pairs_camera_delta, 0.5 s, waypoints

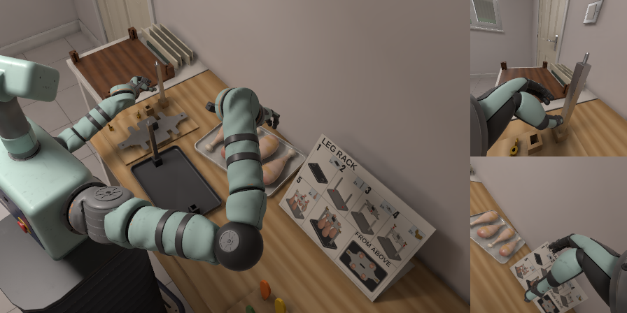R 60 -54 1099, 0 64 77, 67 -58 47, 81, tips 13 -10 103, 18 89 104, 3 90 105. L -322 -269 1684, 64 3 77, 59 62 -51, 32, tips 13 -17 105, 20 -62 106, 6 -62 105. Base. Camera 1262, 0 -64 -77

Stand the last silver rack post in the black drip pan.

R: position x=+0 y=+0 z=+0 | L: position x=+30 y=-1 z=+35 rotation rx=+0.0 ry=+0.5 rz=+0.3 grip=+1 thumb thumb_x=+0 thumb_y=+1 thumb_z=+0 index index_x=+0 index_y=+0 index_z=+0 | base forward=+0 left=+0 turn_left=+0.0
